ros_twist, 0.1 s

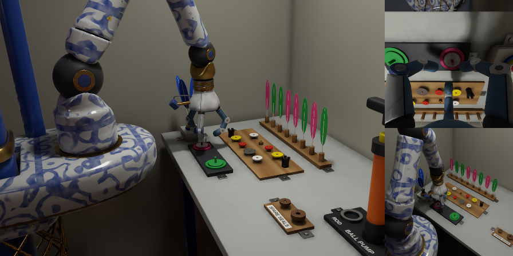R 402 77 46, 0 0 -100, 61 80 0, 44, tips 0 -30 132, 26 15 132, -26 15 132. Base. Camera -19 -911 475, 34 88 -35, 92 -38 -6

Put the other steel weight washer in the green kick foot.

twist: {linear: {x: 0.145, y: -0.153, z: 0.009}, angular: {x: 0.00, y: 0.00, z: 0.00}}
gripper: {position: 0.044}
thumb: {thumb_x: 0.000, thumb_y: 0.000, thumb_z: 0.000}
index: {index_x: 0.000, index_y: 0.000, index_z: 0.000}
middle: {middle_x: 0.000, middle_y: 0.000, middle_z: 0.000}
cmd_vel: {linear: {x: 0.000, y: 0.000}, angular: {z: 0.00}}
